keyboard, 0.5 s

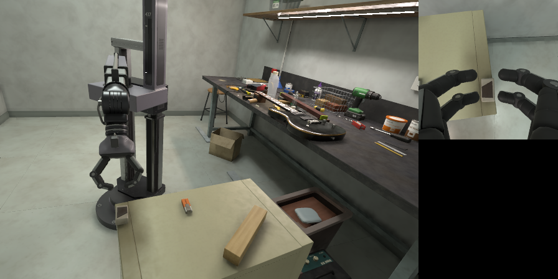R -204 406 491, 18 82 -54, -95 0 -32, 27, tips 18 -22 131, 18 21 130, -18 21 130, -18 -21 130. Camera 520, 5 42 91, 99 -11 0

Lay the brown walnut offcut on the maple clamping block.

> f48 w1 k1
